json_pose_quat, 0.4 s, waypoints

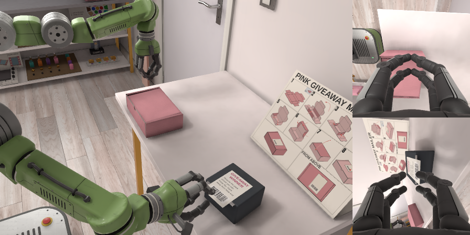R 560 -465 856, 91 19 -37, -36 -7 -93, 20, tips 18 -18 147, 18 18 146, -18 18 147, -18 -18 146. L 664 146 868, 0 -2 -100, 100 -1 0, 0, tips 18 6 146, 18 -7 146, -18 -6 146, -18 7 146. Base. Camera 274 -880 1434, 37 73 -58, 90 -44 2
{"right": {"position": [0.560, -0.465, 0.856], "rotation": [0.435, -0.642, 0.524, -0.354], "gripper": 0.020, "thumb": [0.018, -0.018, 0.147], "index": [0.018, 0.018, 0.146], "middle": [-0.018, 0.018, 0.147], "ring": [-0.018, -0.018, 0.146]}, "left": {"position": [0.664, 0.146, 0.868], "rotation": [0.005, 0.710, 0.704, -0.006], "gripper": 0.000, "thumb": [0.018, 0.006, 0.146], "index": [0.018, -0.007, 0.146], "middle": [-0.018, -0.006, 0.146], "ring": [-0.018, 0.007, 0.146]}, "base": [0.000, 0.000, 0.000]}

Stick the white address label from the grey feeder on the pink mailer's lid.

{"right": {"position": [0.580, -0.461, 0.823], "rotation": [0.496, -0.597, 0.487, -0.400], "index": [0.018, 0.018, 0.147]}, "left": {"position": [0.663, 0.146, 0.868], "thumb": [0.018, 0.004, 0.145], "index": [0.018, -0.003, 0.145], "middle": [-0.018, -0.003, 0.144], "ring": [-0.018, 0.003, 0.144]}}
